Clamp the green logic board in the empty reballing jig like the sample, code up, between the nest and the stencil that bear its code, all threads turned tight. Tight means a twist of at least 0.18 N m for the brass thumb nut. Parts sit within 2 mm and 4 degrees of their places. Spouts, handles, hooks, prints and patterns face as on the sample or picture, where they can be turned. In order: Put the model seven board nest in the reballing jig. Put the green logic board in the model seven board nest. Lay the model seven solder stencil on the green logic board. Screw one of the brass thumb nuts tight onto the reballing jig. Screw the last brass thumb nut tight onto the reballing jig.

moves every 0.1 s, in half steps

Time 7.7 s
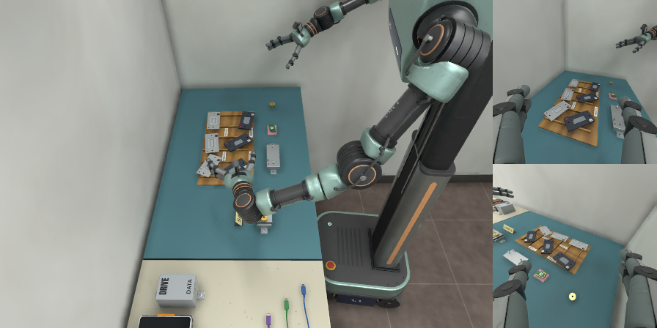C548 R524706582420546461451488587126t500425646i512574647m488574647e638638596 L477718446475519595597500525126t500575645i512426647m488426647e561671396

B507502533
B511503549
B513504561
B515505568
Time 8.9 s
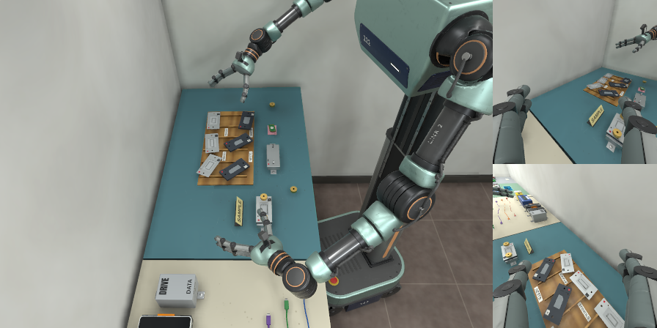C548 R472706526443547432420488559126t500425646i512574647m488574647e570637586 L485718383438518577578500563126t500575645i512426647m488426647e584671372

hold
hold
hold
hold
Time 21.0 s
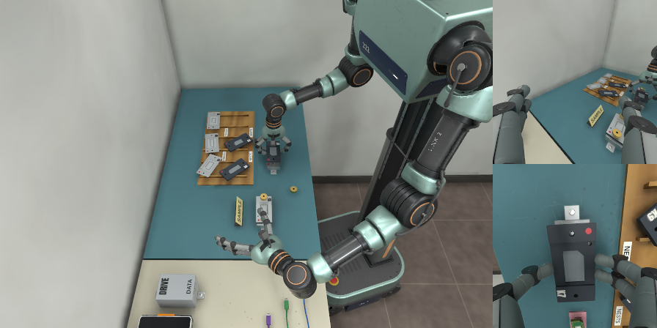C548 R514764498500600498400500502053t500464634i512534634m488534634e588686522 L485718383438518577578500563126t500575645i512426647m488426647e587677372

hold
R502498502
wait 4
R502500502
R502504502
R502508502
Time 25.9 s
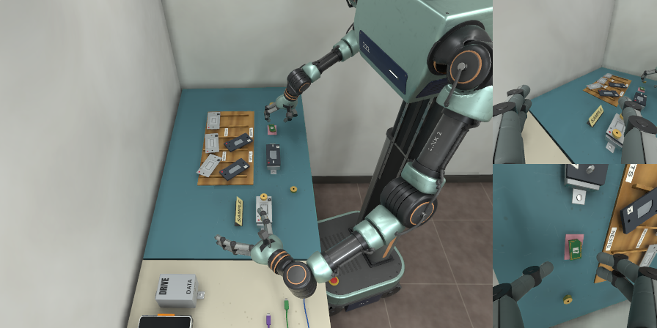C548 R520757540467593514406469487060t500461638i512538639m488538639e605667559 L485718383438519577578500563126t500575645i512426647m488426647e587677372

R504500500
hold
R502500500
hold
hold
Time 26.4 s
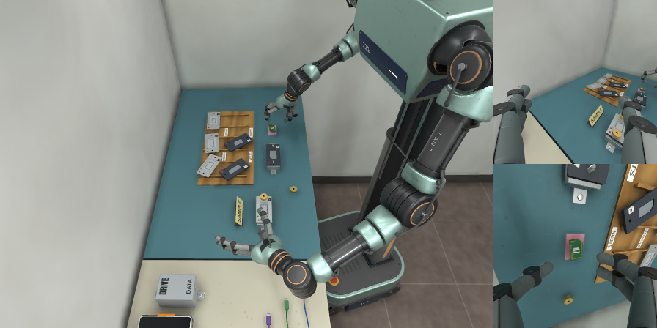C548 R521757540467593514406469487060t500461638i512538639m488538639e605667559 L485718383438519577578500563126t500575645i512426647m488426647e587677372

hold
R496506502498500496500t500505495i500492491m500492491
R490514504496500488500t500512491i500488491m500488491
R484520506492500480500t500511492i500489493m500489493
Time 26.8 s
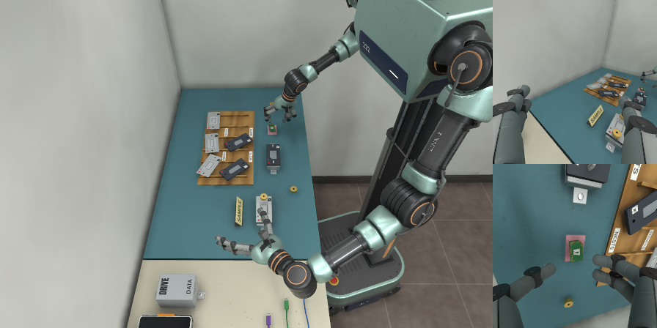C548 R519760540472595512404474488044t500468632i512529632m488529632e603668559 L485718383438519577578500563126t500575645i512426647m488426647e587677372

R482524508489500474500i500498497m500498497
R480528508487498470500i500496499m500496499
R482528506485498468500t500502500m500497500
R488526504487500474500t500497503i500499500m500499500
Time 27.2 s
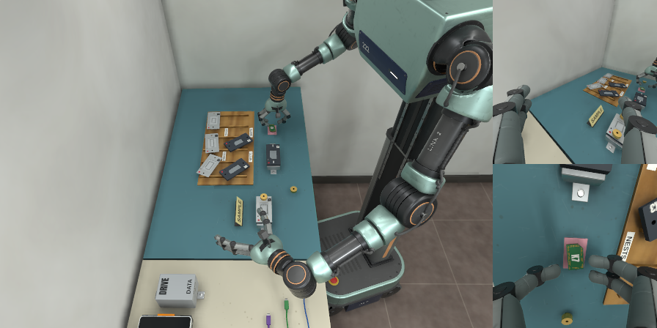C548 R516766541493600503401493489035t500473629i512525630m488525630e590672560 L485718383438519577578500563126t500575645i512426647m488426647e587677372

R492524502492500480500t500496503i500496500m500496500
R498522502496500488500t500502500i500499500m500499500
R500518500
R504512500
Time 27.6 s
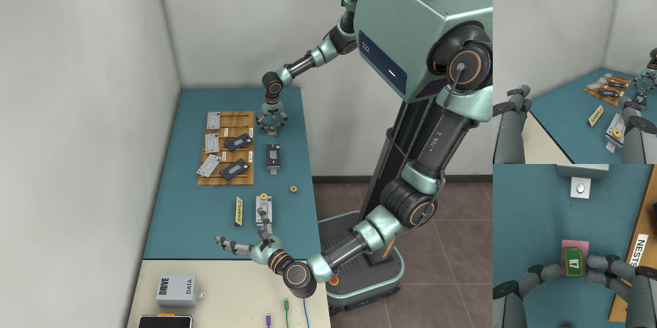C548 R515770541500600500401500489033t500473630i512524630m488524630e584675557 L485718383438519577578500563126t500575645i512426647m488426647e587677372

hold
R502500500
hold
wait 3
Rt500508499i500492500m500492500
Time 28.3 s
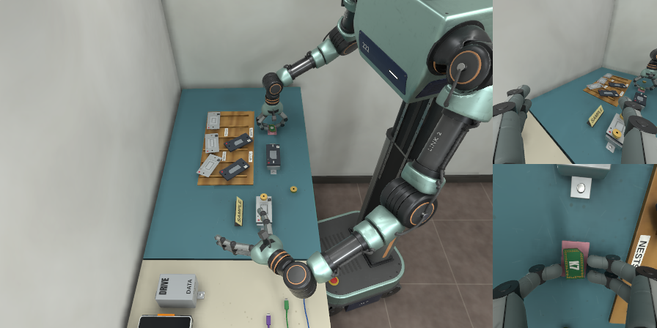C548 R515771541500600500401500489032t500474630i512524630m488524630e584675557 L485718383438519577578500563126t500575645i512426647m488426647e587677372

R502500500t500511499i500489500m500489500
Rt500505500i500495500m500495500
Rt500500499
Rt500502497i500499498m500499498
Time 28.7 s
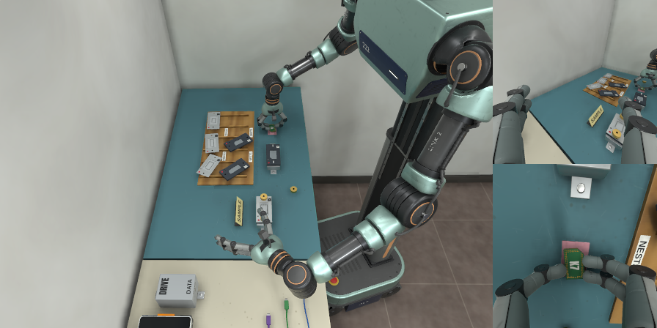C548 R515771541500600500401500489020t500480629i512518631m488518631e584675556 L485718383438519577578500563126t500575645i512426647m488426647e587677372

hold
Rt500501499i500499499m500499499
Rt500503499i500497499m500497499
Rt500504499
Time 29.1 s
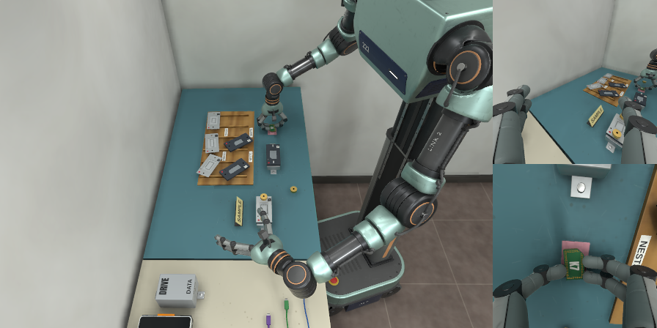C548 R515771541500600500401500489020t500480629i512518630m488518630e584675556 L485718383438519577578500563126t500575645i512426647m488426647e587677372

Ri500496499m500496499
Rt500505498
hold
Ri500496499m500496499
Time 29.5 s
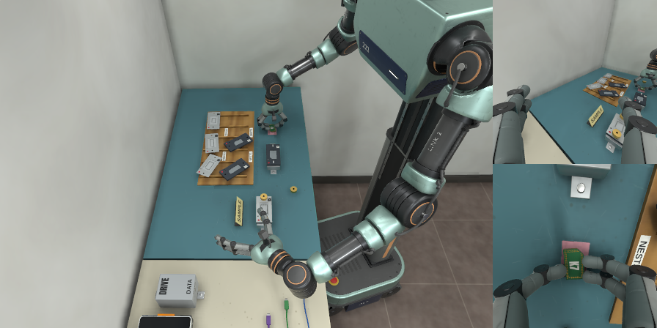C548 R515771541500600500401500489020t500480629i512518630m488518630e584675556 L485718383438519577578500563126t500575645i512426647m488426647e587677372

hold
hold
R502484500
R502468496
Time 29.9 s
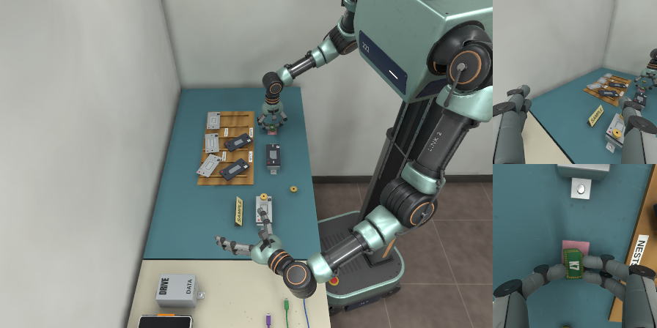C548 R515769541500600500401500489020t500480629i512518631m488517631e584675557 L485718383438519577578500563126t500575645i512426647m488426647e587677372

R500454482500502500500
R501448462500504500500
R500452436500508500500
R500464412500510500500
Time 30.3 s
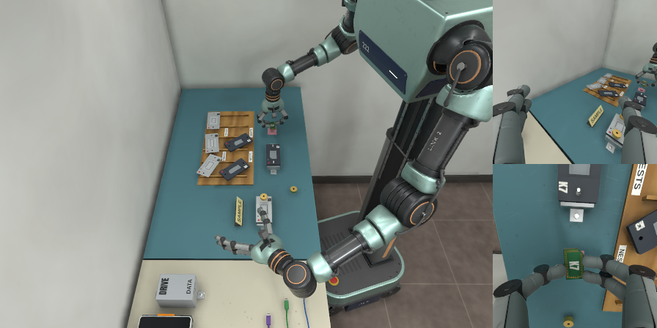C548 R515760532500600500400500493020t500480629i512518631m488517631e586674557 L485718383438519577578500563126t500575645i512426647m488426647e587677372

R498480398500510500500
R497490392500510500500
R498498396500510500500
R498502402500508500500
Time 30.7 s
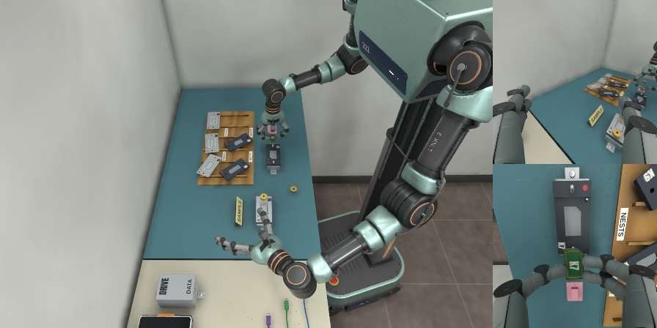C548 R514758510500600500400500500020t500480629i512518631m488517631e588683537 L485718383438519577578500563126t500575645i512426647m488426647e587677372

R500512418500506500500
R501520440498504500500
R501526468498504500500
R502524486
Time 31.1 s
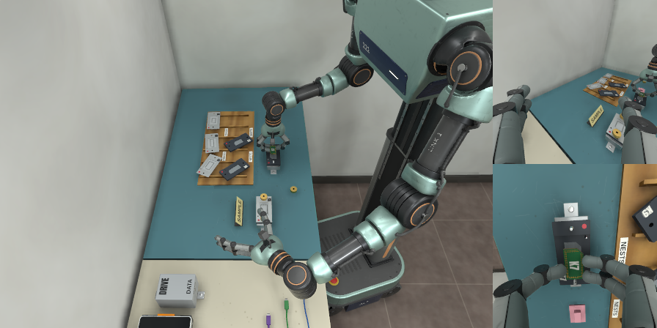C548 R514763499500600500400500503020t500480629i512518631m488517631e588686522 L485718383438518577578500563126t500575645i512426647m488426647e587677372

R502522498
R502516502
R502510502
hold
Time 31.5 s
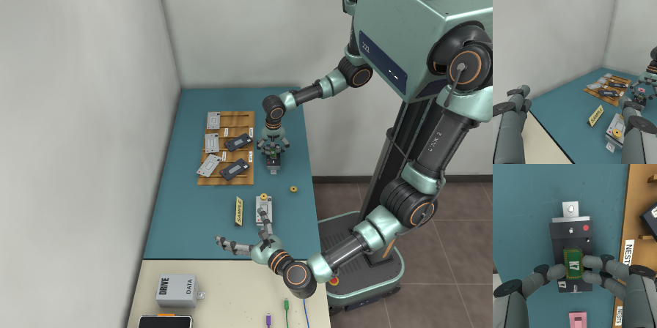C548 R514766499500600500400500503020t500480629i512518631m488517631e587686521 L485718383438519577578500563126t500575645i512426647m488426647e587677372

hold
hold
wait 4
R502506500498498508500
R502510498496498514500
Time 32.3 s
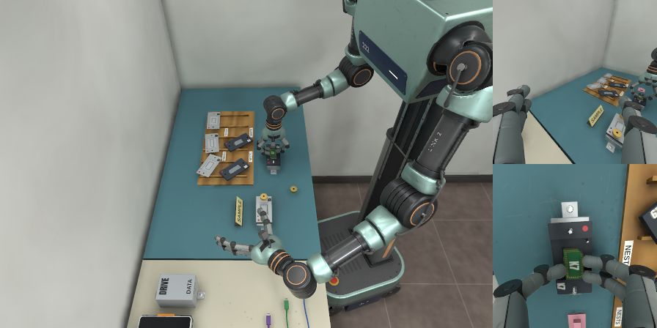C548 R514767499497600499400497502020t500480629i512518631m488517631e588686521 L485718383438519577578500563126t500575645i512426647m488426647e587677372

R504508500
R502502500
R504502504
R504502504502500498500
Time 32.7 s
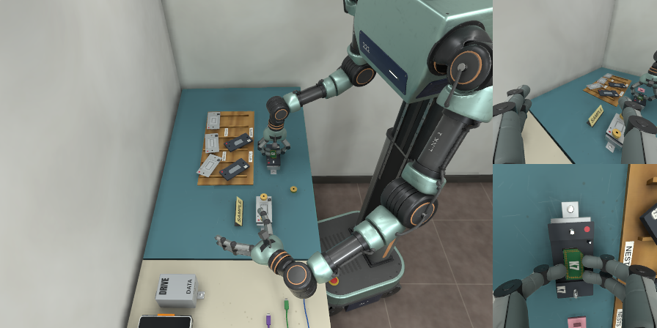C548 R514768499494600498400494502020t500480629i512517631m488517630e590685522 L485718383438518577578500563126t500575645i512426647m488426647e587677372

R504500504502500496500
R504500504502500494500
R502500502502500496500
R500500500
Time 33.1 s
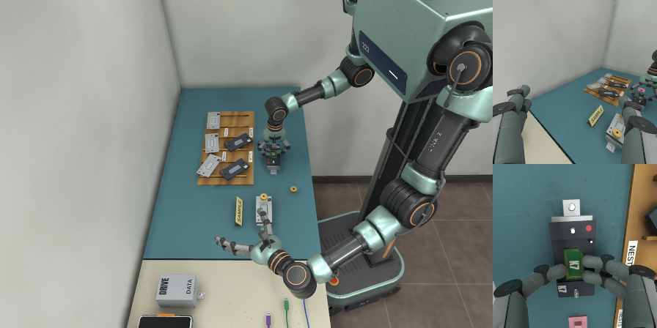C548 R514768499497600500400497502020t500480629i512518631m488518631e589686521 L485718383438518577578500563126t500575645i512426647m488426647e587677372

hold
hold
hold
R500498500
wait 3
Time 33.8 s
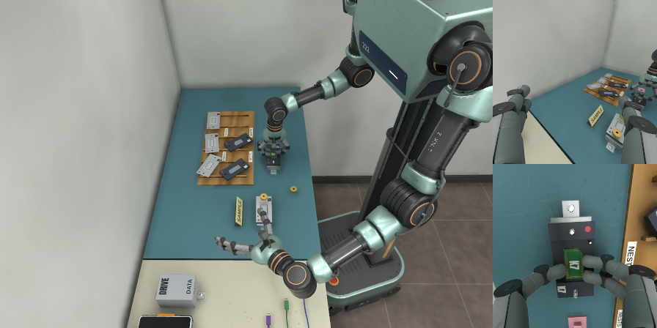C548 R514768499497600500400497502020t500480629i512518631m488518631e589686521 L485718383438518577578500563126t500575645i512426647m488426647e587677372

Rt500504498
Rt500501499i500499499m500499499
Rt500499500i500501500m500501500
Rt500498500i500502500m500502500
Rt500496500i500504500m500504500
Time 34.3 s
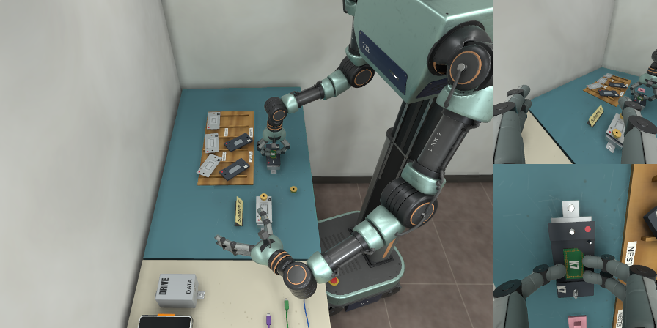C548 R514768499497600500400497502022t500479629i512519631m488519631e589686521 L485718383438519577578500563126t500575645i512426647m488426647e587677372

Ri500505500m500505500
hold
Ri500502500m500502500
hold
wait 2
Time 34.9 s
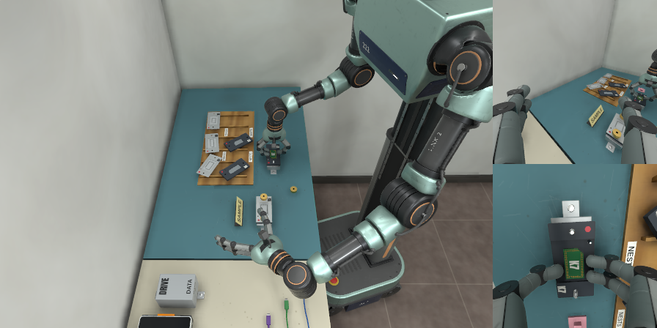C548 R514768499497600500400497502029t500476629i512523631m488523631e589686521 L485718383438519577578500563126t500575645i512426647m488426647e587677372

R502480500t500492501i500508500m500508500
R496458500500502500500t500488506i500515508m500515508
R472442497498508506500t500486508
R442440493496514514500
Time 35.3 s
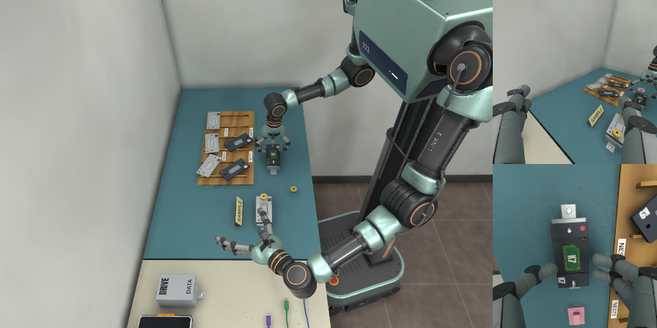C548 R512761499496600500400496504051t500466634i512534637m488534637e589686521 L485718383438518577578500563126t500575645i512426647m488426647e587677372

R414454490494520520500
R398474486493524524500
R392490487491526524500
R394498487489526524500
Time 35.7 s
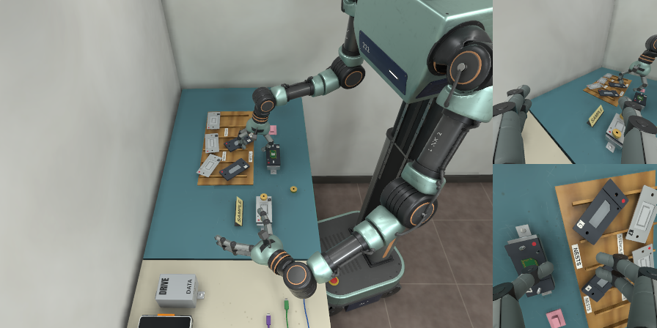C548 R492755496480598497404481521059t500461638i512537639m488537639e579687521 L485718383438519577578500563126t500575645i512426647m488426647e587677372

R394498487487526526500
R396498486487524526500
R396498486487524524500
R402500486487520522500
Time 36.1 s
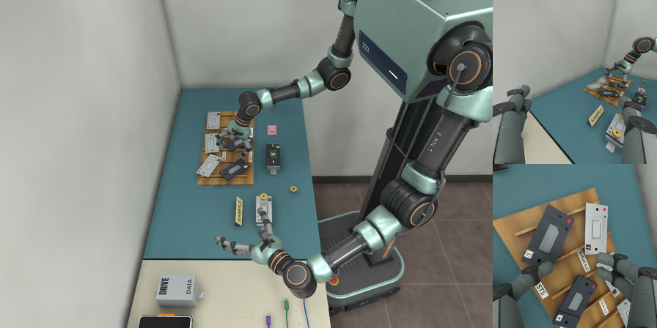C548 R469755493463592493414468539059t500461637i512537639m488537639e566686518 L485718383438519577578500563126t500575645i512426647m488426647e587677372

R424508490490514516500
R450514495
R476510499498502502500
R494502500
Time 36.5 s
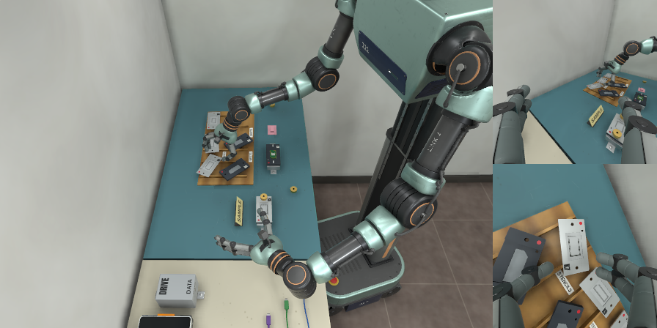C548 R457757491456589492419464546059t500461637i512537639m488537639e557684516 L485718383438519577578500563126t500575645i512426647m488426647e587677372

hold
hold
hold
R502500500
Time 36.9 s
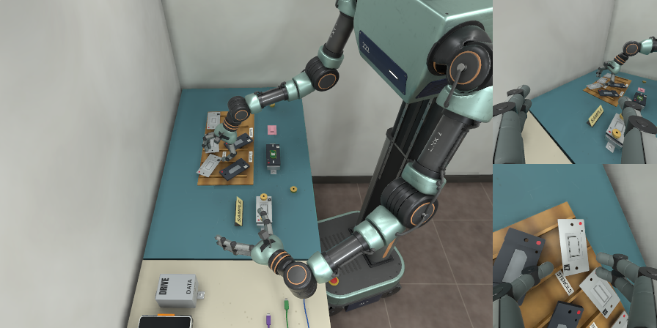C548 R457757491456589491419464546059t500461637i512537639m488537639e557684516 L485718383438519577578500563126t500575645i512426647m488426647e587677372

hold
hold
R502480502
R502462500
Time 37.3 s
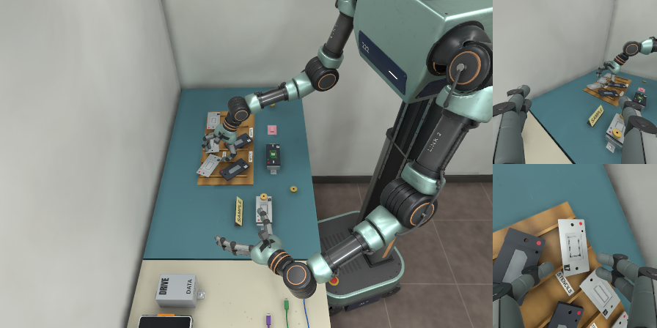C548 R457756491456589491419464546059t500461637i512537639m488537639e557684516 L485718383438519577578500563126t500575645i512426647m488426647e587677372

R502438500
R504424500
R502412500500500502500
R502412500
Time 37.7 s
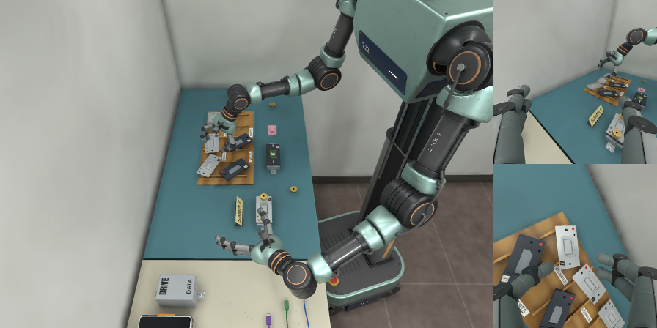C548 R457742491455589491419464546059t500461637i512537639m488537639e560685518 L485718383438518577578500563126t500575645i512426647m488426647e587677372

R502432500
R502452500
R500472500
hold
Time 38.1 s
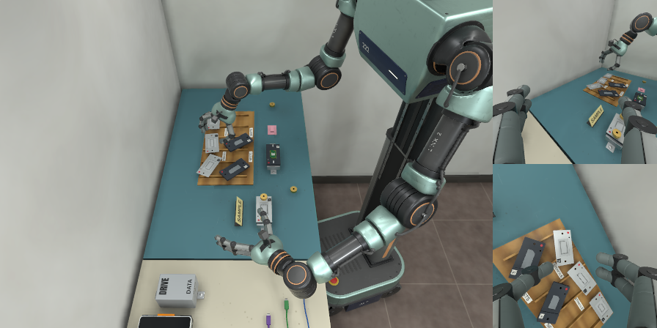C548 R457731491455589491419464546059t500461637i512537639m488537639e560685518 L485718383438518577578500563126t500575645i512426647m488426647e587677372

hold
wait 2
R502502502
R502508502e498510500 L502496502e502510500
R502516500e498518500 Le508522498
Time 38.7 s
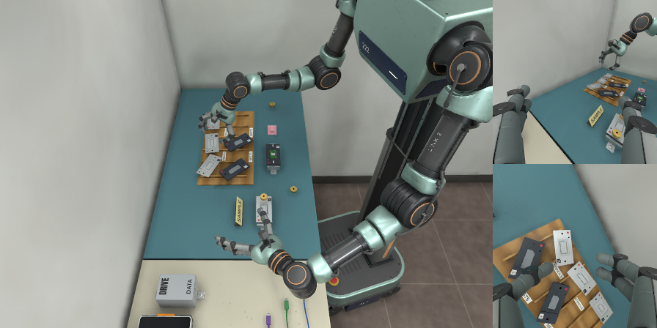C548 R457732491455589491419464546059t500461637i512537639m488537639e560685518 L485718383438518577578500563126t500575645i512426647m488426647e587678372

R502522500e498526500 Le510530498
R502526500e498530500 Le510532496
R502532502e498536500 L502496500e512538496
R502538502e498540500 Le512542494
